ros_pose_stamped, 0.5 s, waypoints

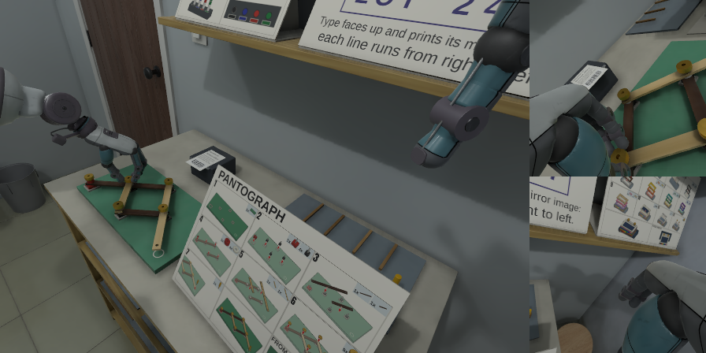R 590 -99 522, 0 -1 -100, 87 -50 0, 119, tips 21 -14 152, 30 130 154, 6 130 155. L 410 691 69, 0 0 -100, -98 22 0, 17, tips 22 -39 153, 34 -77 154, 9 -77 154. Base. Camera 334 -136 609, 48 66 -58, 83 -56 6
right_pose: {position: {x: 0.5904, y: -0.0987, z: 0.5216}, orientation: {x: 0.866, y: 0.500, z: -0.003, w: 0.002}}
right_gripper: {position: 0.1190}
right_thumb: {thumb_x: 0.0213, thumb_y: -0.0136, thumb_z: 0.1519}
right_index: {index_x: 0.0299, index_y: 0.1296, index_z: 0.1536}
right_middle: {middle_x: 0.0058, middle_y: 0.1303, middle_z: 0.1545}
left_pose: {position: {x: 0.4102, y: 0.6908, z: 0.0688}, orientation: {x: 0.625, y: -0.780, z: 0.001, w: 0.001}}
left_gripper: {position: 0.0171}
left_thumb: {thumb_x: 0.0215, thumb_y: -0.0395, thumb_z: 0.1526}
left_index: {index_x: 0.0337, index_y: -0.0766, index_z: 0.1542}
left_middle: {middle_x: 0.0092, middle_y: -0.0773, middle_z: 0.1537}
base: {forward: 0.0000, left: 0.0000, turn_left: 0.000}

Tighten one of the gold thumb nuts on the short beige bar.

right_pose: {position: {x: 0.5903, y: -0.0988, z: 0.5216}, orientation: {x: 0.866, y: 0.500, z: -0.003, w: 0.002}}
right_thumb: {thumb_x: 0.0212, thumb_y: -0.0135, thumb_z: 0.1519}
left_pose: {position: {x: 0.4106, y: 0.6910, z: 0.0689}, orientation: {x: 0.422, y: -0.907, z: -0.002, w: 0.001}}
left_gripper: {position: 0.0021}
left_thumb: {thumb_x: 0.0220, thumb_y: -0.0497, thumb_z: 0.1497}
left_index: {index_x: 0.0325, index_y: -0.0705, index_z: 0.1526}
left_middle: {middle_x: 0.0091, middle_y: -0.0725, middle_z: 0.1527}
base: {forward: 0.0000, left: -0.0001, turn_left: 0.000}
